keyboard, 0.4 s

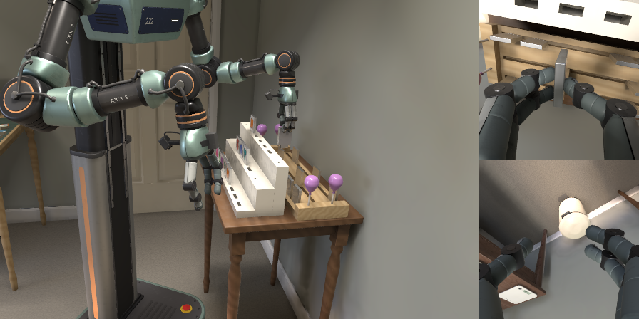R -50 365 712, 19 98 -7, 32 0 95, 56, tips 0 -37 145, 12 36 146, -12 36 146. L 189 389 1314, 6 99 -12, -33 13 94, 5, tips 0 12 145, 12 -10 147, -12 -10 146. Base. Camera 630, 2 37 93, 100 -6 0

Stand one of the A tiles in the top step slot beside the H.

L> a27 r27 w42 q41 x5
